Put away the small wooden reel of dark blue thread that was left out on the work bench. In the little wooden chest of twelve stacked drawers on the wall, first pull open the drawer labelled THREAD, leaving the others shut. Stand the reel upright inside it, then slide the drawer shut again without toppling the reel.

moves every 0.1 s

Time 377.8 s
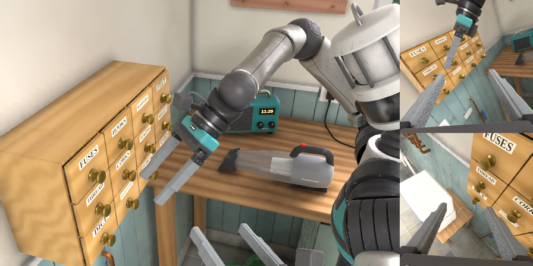C532 R478616371436569467455500589070e557565445 L507613347458508590587531538080e571664293

hold
hold
hold
hold
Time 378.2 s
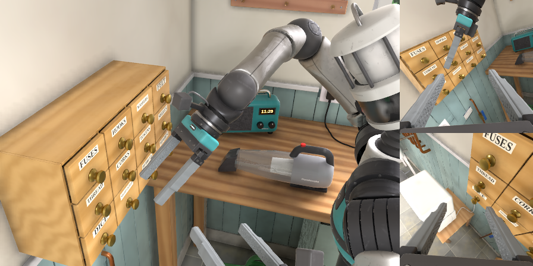C532 R478616371436569467455500589070e557565445 L507613348458508590587531538080e571664293

hold
hold
hold
hold
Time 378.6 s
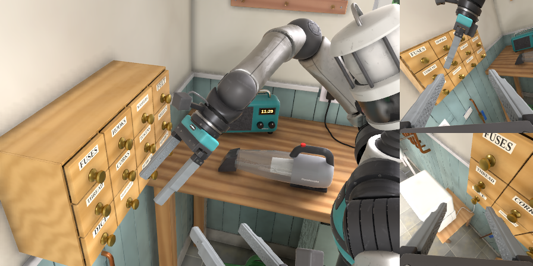C532 R478616371436569467455500589070e557565445 L507613348458508590587531538080e571664293

done
